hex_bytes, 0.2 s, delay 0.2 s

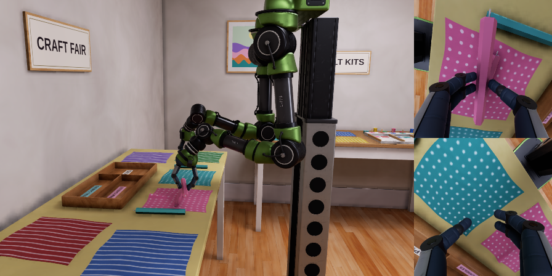R -93 403 1644, 0 100 0, 72 0 -69, 39, tips 0 -29 145, 12 28 146, -12 28 146. L -92 449 1350, -10 99 0, -99 -10 -11, 19, tips 0 17 145, 12 -19 147, -12 -19 147. Base. Camera 1326, 0 18 98, 100 -1 0

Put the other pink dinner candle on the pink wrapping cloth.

800800800800800800AE58008008008008008008008008007A07B2954803814832F7D800800800800800800800800800800800800
